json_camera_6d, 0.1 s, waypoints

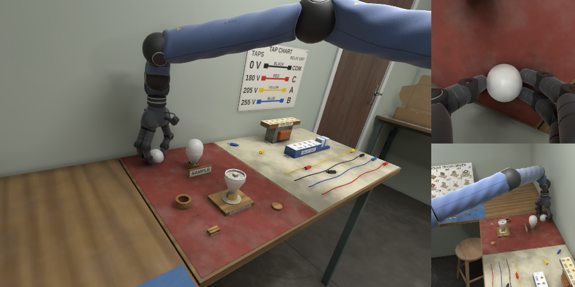R -210 37 822, -12 91 39, -50 29 -81, 45, tips 0 -34 176, 15 34 178, -15 34 178. Base. Camera 405, 12 -91 -39
{"arm": {"position": [-0.210, 0.037, 0.822], "rotation": [0.855, 0.293, -0.427, -0.505, 0.287, -0.814], "gripper": 0.045, "thumb": [0.000, -0.034, 0.176], "index": [0.015, 0.034, 0.178], "middle": [-0.015, 0.034, 0.178]}, "base": [0.000, 0.000, 0.000]}

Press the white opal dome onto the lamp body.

{"arm": {"position": [-0.193, -0.005, 0.794], "rotation": [0.861, 0.290, -0.418, -0.495, 0.289, -0.819], "gripper": 0.031, "thumb": [0.000, -0.021, 0.173], "index": [0.015, 0.022, 0.175], "middle": [-0.015, 0.022, 0.175]}, "base": [0.000, 0.000, 0.000]}
